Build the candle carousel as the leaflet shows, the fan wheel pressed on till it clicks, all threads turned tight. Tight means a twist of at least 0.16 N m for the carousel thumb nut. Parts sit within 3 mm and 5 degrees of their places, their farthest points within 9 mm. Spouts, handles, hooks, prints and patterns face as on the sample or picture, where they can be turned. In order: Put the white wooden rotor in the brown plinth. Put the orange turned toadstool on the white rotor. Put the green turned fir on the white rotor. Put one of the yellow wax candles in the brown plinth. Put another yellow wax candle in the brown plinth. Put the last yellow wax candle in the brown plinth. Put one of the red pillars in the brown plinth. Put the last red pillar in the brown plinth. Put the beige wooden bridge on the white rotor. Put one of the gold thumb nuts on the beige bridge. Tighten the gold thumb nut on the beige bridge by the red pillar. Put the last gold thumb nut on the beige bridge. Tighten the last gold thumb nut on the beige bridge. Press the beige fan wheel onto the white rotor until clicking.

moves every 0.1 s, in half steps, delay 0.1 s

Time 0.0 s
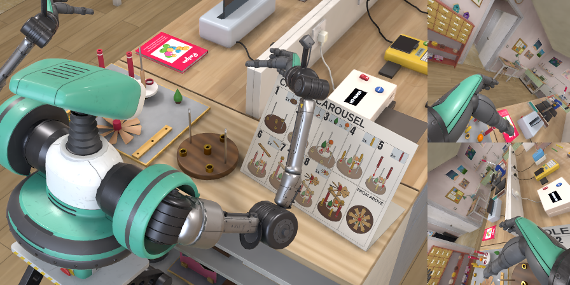C543 R530734584418520555558525578096t515488623i521606624m504606625r487607622l472604602e531785489 L403725639567528569571502430096t515512623i521394624m504394625r487393622l472396602e335778578

hold
R499492498e510486486 L499492498e512506504
R497476497e521458463 L497476497e532508512
R499456496502500499500e524428449 L497458497502500499500e548502515
R499444496e521412452 L499444496e557490518
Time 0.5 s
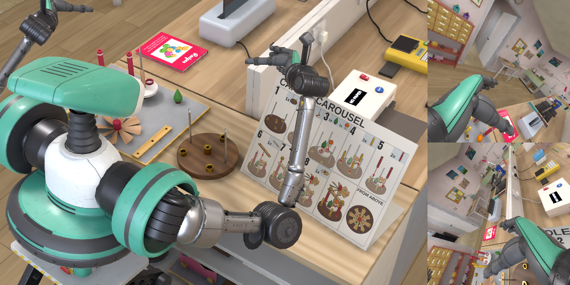C543 R529731584418520554558525578096t515488623i521606624m504606625r487607622l472604602e533781486 L402722639567528569571502430096t515512623i521394624m504394625r487393622l472396602e338779579

R501440496e516412460 L501440496e562482520
R499448498e509422471 L500448500e558482515
R503458501e505432477 L501458504e558486507
R503466503e503438478 L503464503e565490503
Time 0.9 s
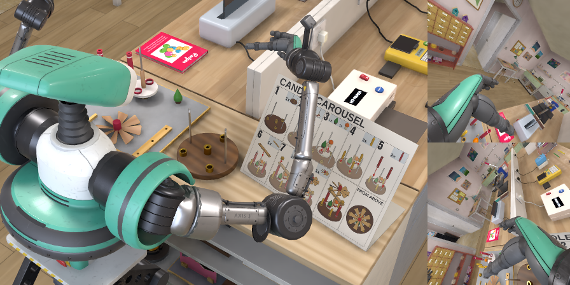C543 R529718584418519554558524578096t515488623i521606624m504606625r487607622l472604602e537761477 L402710638567528569571502430096t515512623i521394624m504394625r487393622l472396602e352775583

R503472503e501442478 L503470503e573496496
R503488501498500501500e502458480 L503486501498500501500e573508489
Re502480487 L503498501e548512492
L503504501e521508499
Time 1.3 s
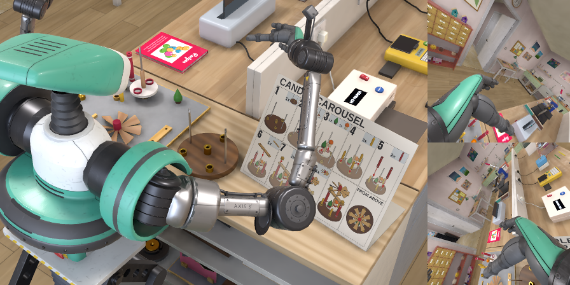C543 R530715584418519554558525578096t515488623i521606624m504606625r487607622l472604602e537752473 L403706639567528569571502430096t515512623i521394624m504394625r487393622l472396602e365776581

R499500503
hold
hold
B498500496
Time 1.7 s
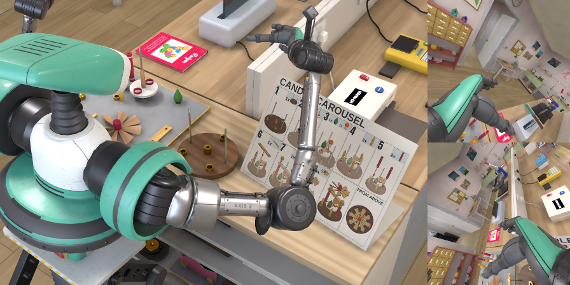C543 R529715585418520554558525578096t515488623i521606624m504606625r487607622l472604602e537752473 L403707639567529569571502430096t515512623i521394624m504394625r487393622l472396602e366776582

B490502483
B479504464
B469506448
B464507440
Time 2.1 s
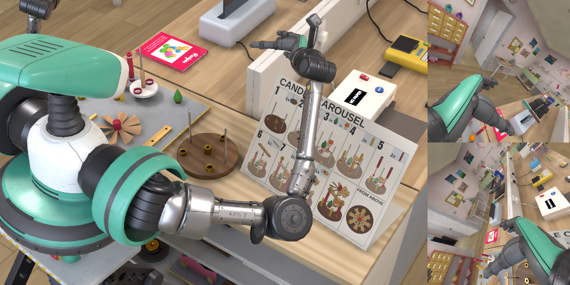C543 R533716575422519559562526574096t515488623i521606624m504606625r487607622l472604602e534752465 L410707638571529564567502425096t515512623i521394624m504394625r487393622l472396602e367776582

B465507442
B472505452
B483503470
hold
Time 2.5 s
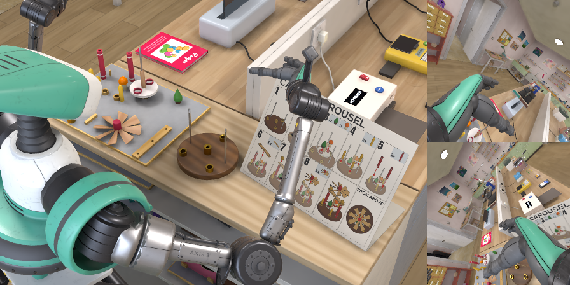C543 R532714545432519571574524563096t515488623i521606624m504606625r487607622l472604602e516752436 L420706626580528553554502416096t515512623i521394624m504394625r487393622l472396602e373776580

hold
hold
hold
hold
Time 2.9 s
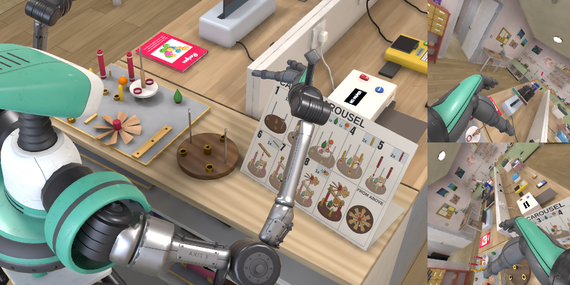C543 R534715547432519571573525563096t515488623i521606624m504606625r487607622l472604602e516752436 L422707628580529552554502416096t515512623i521394624m504394625r487393622l472396602e373776580

hold
hold
hold
hold
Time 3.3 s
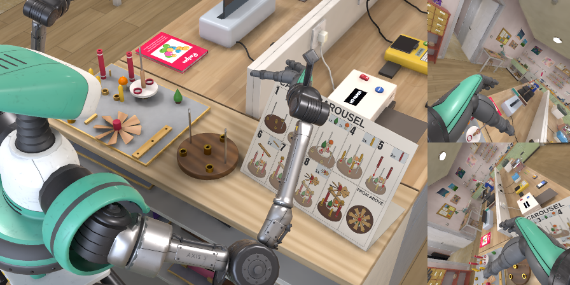C543 R533715546432519571573525563096t515488623i521606624m504606625r487607622l472604602e516752436 L421706628580529552554502416096t515512623i521394624m504394625r487393622l472396602e373776580

hold
hold
L501496497
L510494496503502501500
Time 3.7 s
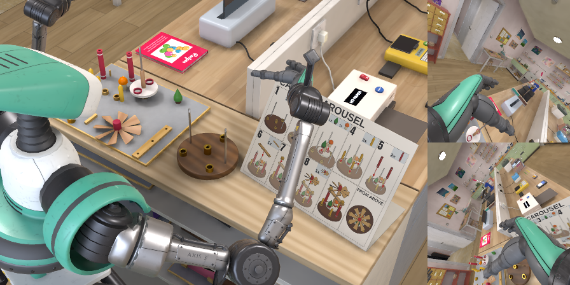C543 R533715546432519571573525563096t515488623i521606624m504606625r487607622l472604602e516752436 L422706628580529552554502416096t515512623i521394624m504394625r487393622l472396602e373776580

L524486492507506503500
L537480488510510505500e497482514
L550474483511514507500e496474519
L561470476515516509500e495468522
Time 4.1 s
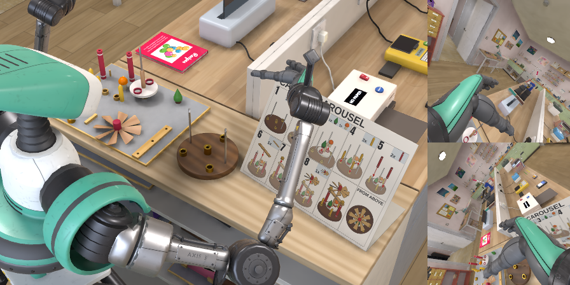C543 R533715547432519571573525563096t515488623i521606624m504606625r487607622l472604602e516752436 L429703625582528549549509413096t515512623i521394624m504394625r487393622l472396602e373772583

L571468470516520511500e497462525
L578472465517522513500e494458528
L583478462518522514500e489452528
L587486462521522518500e486448527
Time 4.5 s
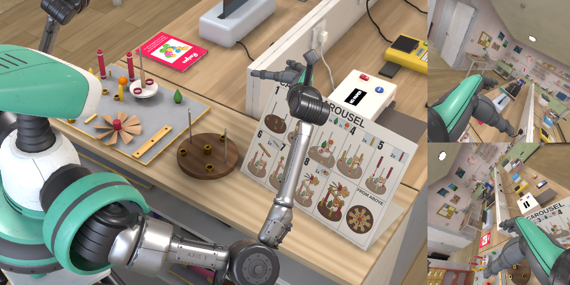C543 R533715547432519571573525563096t515488623i521606624m504606625r487607622l472604602e516752436 L444697619586531541535523409096t515512623i521394624m504394625r487393622l472396602e372764588

L587496462520522521500e483444525
L583510467517522523500e479442523
L576522474515520524500e472438520
L566538485512518526500e466438517
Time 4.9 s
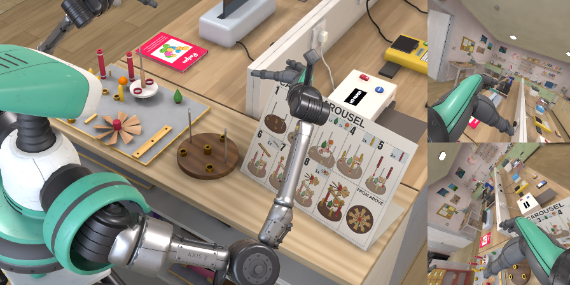C543 R533715546432519571573525563096t515488623i521606624m504606625r487607622l472604602e516752436 L461699612586539533518538409096t515512623i521394624m504394625r487393622l472396602e368752593

L554552496510514527500e460438511
L541566512504510526500e454440505
L526578526500506526500e451442500
L508588540494502525500e450446496
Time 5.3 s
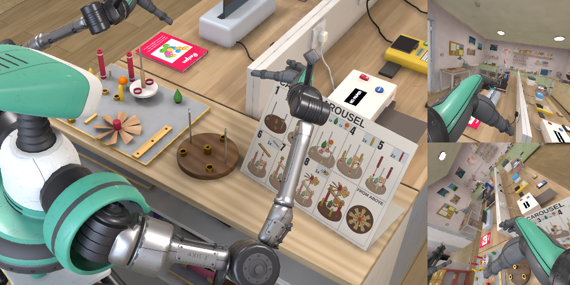C543 R533715546432519571573525563096t515488623i521606624m504606625r487607622l472604602e516752436 L470712613579553529504544410096t515512623i521394624m504394625r487393622l472396602e360740595

L490592551491498522500e447452491
L472594560486492518500e447458486
L454594566482490516500e443464481
L443594567481488514500e447472479
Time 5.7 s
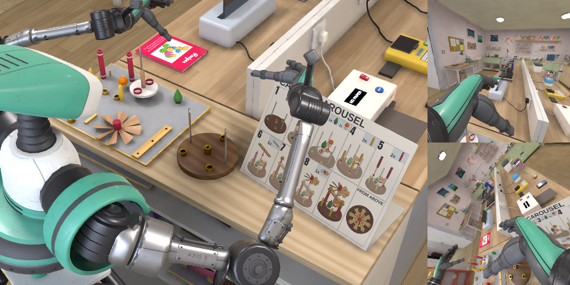C543 R533715547432519571573525563096t515488623i521606624m504606625r487607622l472604602e516752436 L465731625570566527502536407096t515512623i521394624m504394625r487393622l472396602e349732592

L431594567479484511500e448482478
L426588563478482507500e452488476
L422584556479482504500e452492473
L422580549478482502500
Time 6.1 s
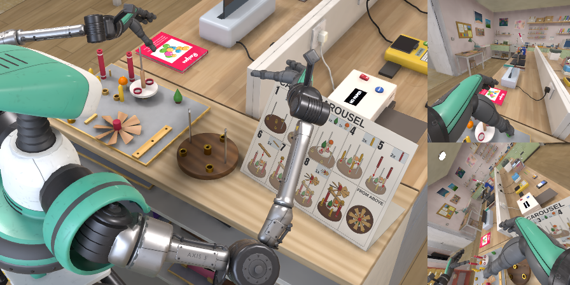C543 R533715547432519571573525563096t515488623i521606624m504606625r487607622l472604602e516752436 L450750638564573524511522403096t515512623i521394624m504394625r487393622l472396602e339729587

L424576541478482499500
Re500500500 L430568532480484498500e466504476
L439560524482486497500e470508479
L448550519483488496500e476510480
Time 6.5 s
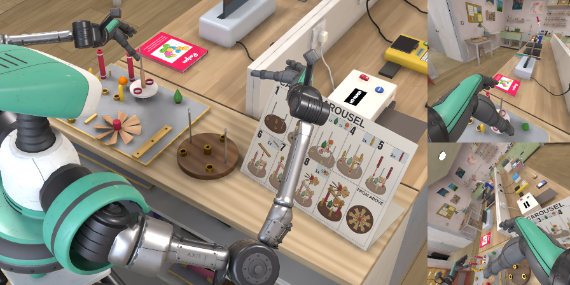C543 R533715547432519571573525563096t515488623i521606624m504606625r487607622l472604602e516752436 L437763644562575521522509403096t515512623i521394624m504394625r487393622l472396602e332729582

L452548514485490498500e479506482
L469532507490492499500e486504490
L480520506494494499500e493502493
L491510501e496502498
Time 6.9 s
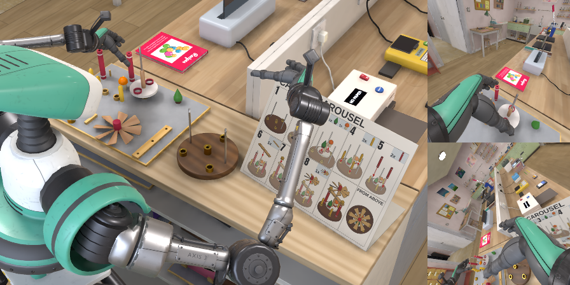C543 R533715547432520571573525563096t515488623i521606624m504606625r487607622l472604602e516753436 L430771647562576518528500404096t515512623i521394624m504394625r487393622l472396602e328730580

Le499500498
hold
L500498500
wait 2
Li499500500m500507500r500502500
Li497500500m500533494r500520501l501508504
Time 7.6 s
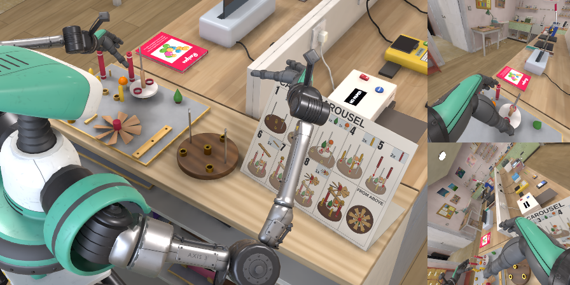C543 R533715547432519571573525563096t515488623i521606624m504606625r487607622l472604602e516753436 L429772647562576518528500404096t515512623i521394624m504394625r487393622l472396602e328730579

Li495500500m501556473r501552487l503537506
Li495500500m502552457r502563458l507561486
Lm502529460r502543447l507555457
Lm501509477r502516459l505528453
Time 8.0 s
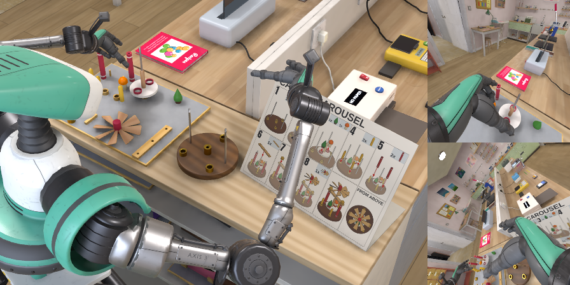C543 R533715547432519571573525563096t515488623i521606624m504606625r487607622l472604602e516753436 L429772647562576518528500404072t515512623i516395624m506455586r489459585l478457590e328730579

Lm501502491r501502485
Lm500500494r500500498l500500493
Lm500500496r500500498l500500498
Lr500500498l500500498
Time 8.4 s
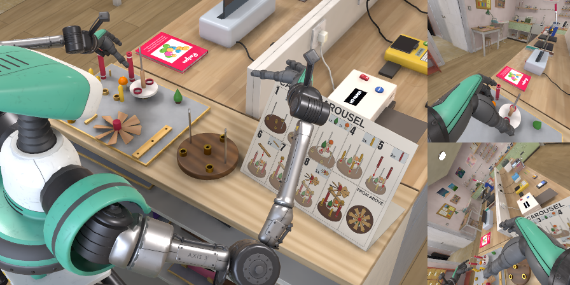C543 R533715547432519571573525563096t515488623i521606624m504606625r487607622l472604602e516753436 L429772647562576518528500404072t515512623i515395624m506456576r490460570l479462562e328730579

Ri499500500m500493500r500499500 Lr500500498l500500498
Ri497500500m500467494r500480501l501492504 Lr500500498l500499499
Ri495500500m501444473r501448487l503463506
Ri495500500m502448456r502437457l507439486
Rm501471460r502457447l506445457
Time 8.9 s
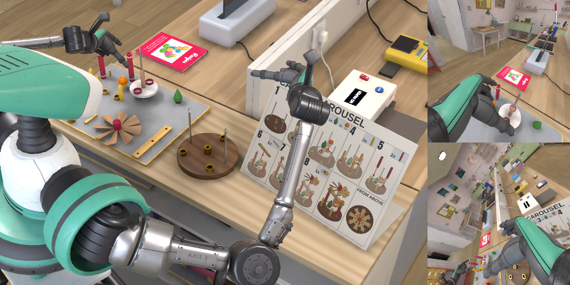C543 R533715547432519571573525563080t515488623i517605624m505561610r488569617l473581609e516753436 L429772647562576518528500404072t515512623i515395624m506456574r490460566l478461560e328730579

Rr502484459l505472452
Rm501498492r501498486l501496471
Rm501499494r500500498l500501491
Rr500500498l500501497
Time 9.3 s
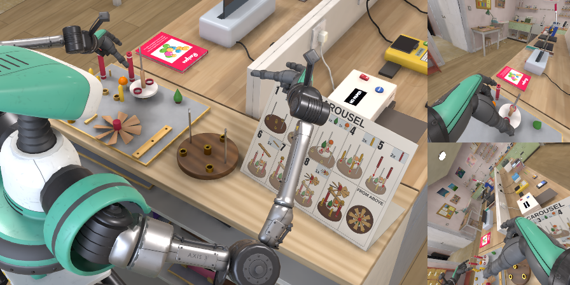C543 R533715547432519571573525563072t515488623i515605624m506544578r490539569l479539561e516753436 L429772647562576518528500404072t515512623i515395624m506456574r490460566l478461560e328730579

Rm500500497r500501497
Rr500500498l500500499
Rr500500498
R499504498t500503501i500492502r500500499 L502502499t500497501i500508502
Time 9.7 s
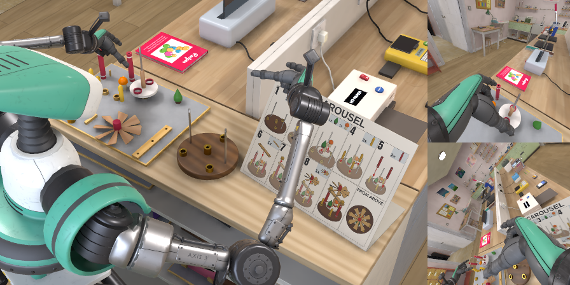C543 R533715547432519571573525563072t515488623i515605624m506543574r490540567l479539559e516753436 L429772647562576518528500404072t515512623i515395624m506456574r490460566l478461560e328730579

R490522492498500497500t500508502i500490502 L509514504t500492502i500514502
R480544484496502493500t500511501i500491501 L520528506t500489501i500516501
R470570474494504487500t500506500i500495500 L534544509t500488501i500512500
R461588468491506482500t500503500i500496500 L541554509498500501500t500490500i500510500
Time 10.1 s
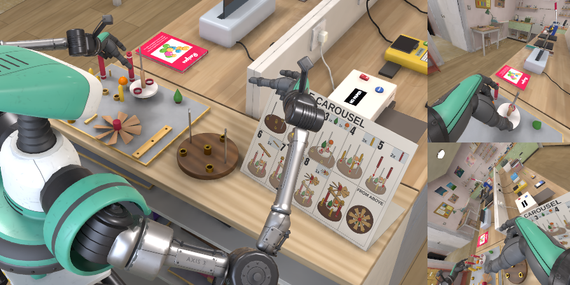C543 R530721545434523571575524562057t515497625i515595625m506543574r490540566l479539560e515755433 L432775647562576518528500404055t515503625i515410626m506456574r490460566l478461560e330730581

R454598465486508478500t500501500i500499500 L536550508t500490500i500512500
R454600465484508475500t500508501i500492501m500500499r500500499l500500499 L526534507t500490500i500512500
R453598466483508473500t500502500i500499500m500500501r500501500l501500500 L512518504t500490500i500510500e516498511
R453598466482508471500t500503500i500496500m500501500r500500499 Lt500491500i500505500e508496505
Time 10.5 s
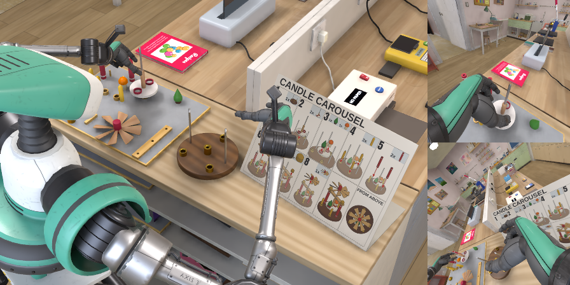C543 R521744537444542572582516555049t515502625i515589626m506543574r490540566l479539559e509758414 L439785649562576517527499404034t515489625i515425626m506457574r490460566l478461560e338731587

R452596464480510472500t500511500i500489500m500500498r500500498l500500499 Lt500491500
R453602466479510473500t500500499i500502500m500500499r500499500l500500501 Lt500499499i500505499
R454600468480510475500m500500501r500500501l500500501 Lt501486497i502517496m500500498r500499498l501500498
R455600467480508475500l500500501e475508468 Lt500498500i499500500m500499500r500499500l501500500
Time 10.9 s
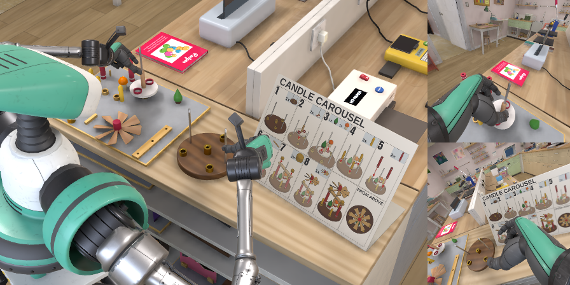C543 R512765530459561568588506547047t515504624i515589626m506544573r490540566l479539560e504756403 L439785649562576517528500404022t515482624i516432624m506457574r490460566l479461560e338731587

R456600468482508478500t500497500m500500501 Lt500492499i500504499m500500499l500500499
R460598471483506480500 Lt499503501i498490502m500500501r500500501l500500501
R473582479487506487500
R486560490492504491500
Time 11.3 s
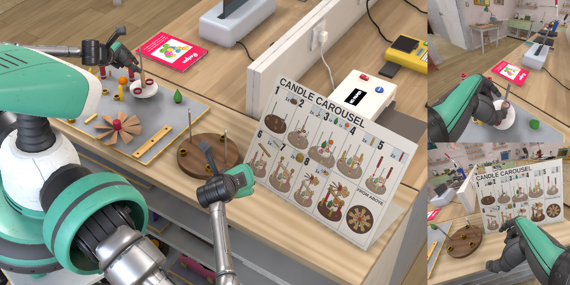C543 R505784524471573562591500542051t515501624i515592626m506544574r490540566l479539560e499760398 L439785649562576518528500404020t515478624i515429625m506456574r490460566l479461560e338731587

R495532496 Li500498500
hold
R500500500
hold
hold
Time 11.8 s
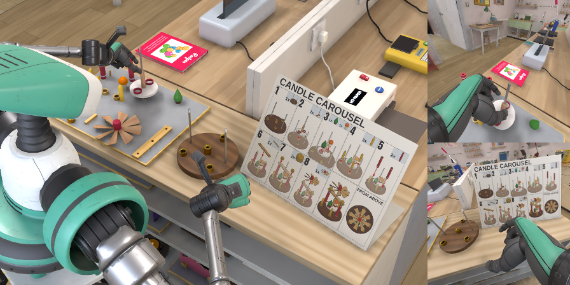C543 R504788524473574562591499542051t515501624i515592626m506544574r490540566l479539560e498761398 L439785649562576518528500404022t515479624i515427625m506456574r490460566l479461560e338731587

L506514501t500495500i500505500
L508528502502500499500
L511536503t500495500i500505500
L511532503t500496500i500505500
L507522503t500496500i500505500
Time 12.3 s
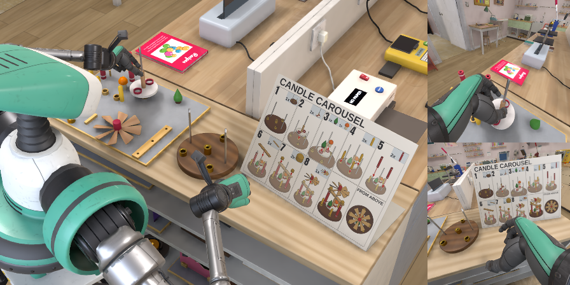C543 R504788524473574562591499542051t515501624i515592626m506544574r490540566l479539560e498761398 L440789650562576518527500404016t515475624i515432625m506456574r490460566l479461560e340731588

L504514500t500496500i500505500
L502506499t500496500i500505500
Lt500496500i500505500
Lt500496500i501505500
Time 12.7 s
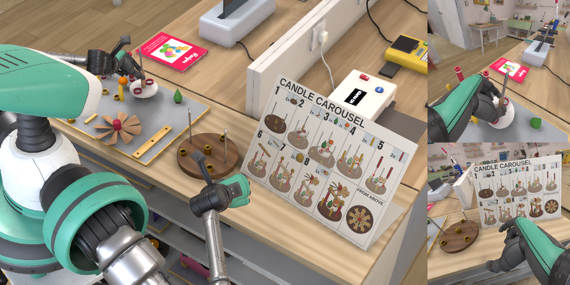C543 R504788524473574562591499542051t515501624i515592626m506544574r490540566l479539560e498761398 L441793650562576518528500404007t515470624i515438626m506456574r490460566l479461560e342732589

L500500500t500496500i501506500
Lt500496500i501506500
Lt500497499i500504499
Lt500490497i501510496m500500498r500500498l500500498
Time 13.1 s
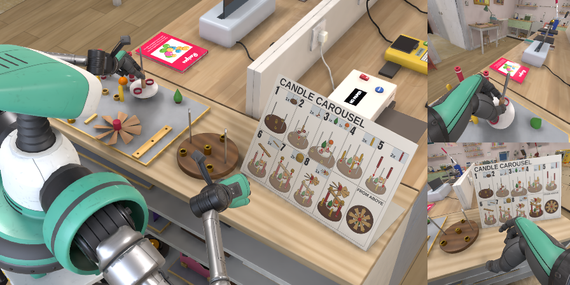C543 R504788524473574562591499542051t515501624i515592626m506544574r490540566l479539560e498761398 L441793650562576518528500404003t515467625i516442627m506456574r490460566l479461560e342732589

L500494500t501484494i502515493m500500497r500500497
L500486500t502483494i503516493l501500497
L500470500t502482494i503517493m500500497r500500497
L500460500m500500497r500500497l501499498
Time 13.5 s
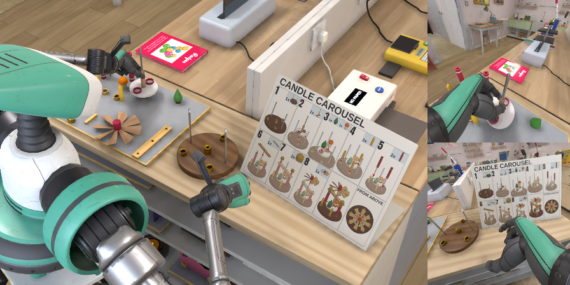C543 R504788524473574562591499542051t515501624i515592626m506544574r490540566l479539560e498761398 L441792650562576518528500404001t515466624i516443625m506456572r490460564l479461558e342732589

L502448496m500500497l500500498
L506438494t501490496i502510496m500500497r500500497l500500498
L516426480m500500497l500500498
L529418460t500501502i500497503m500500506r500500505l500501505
